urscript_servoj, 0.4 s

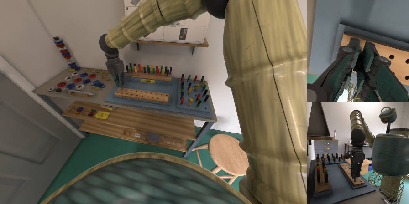R joints 133 -15 59 83 -38 -63 71, 596 363 85, 0 0 -100, 4 -100 0, 8. Torso joints 418. Base. Camera 127 20 486, 66 17 -73, 25 -97 0
servoj([2.3127, -0.2659, 1.0379, 1.4527, -0.6568, -1.1052, 1.2352])
rq_move(236)
set_torso([0.418])
set_base([0.000, 0.000, 0.0000])

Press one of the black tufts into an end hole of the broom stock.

servoj([2.3029, -0.2670, 1.0370, 1.4581, -0.6686, -1.0961, 1.2440])
rq_move(255)
set_base([0.000, 0.000, -0.0001])
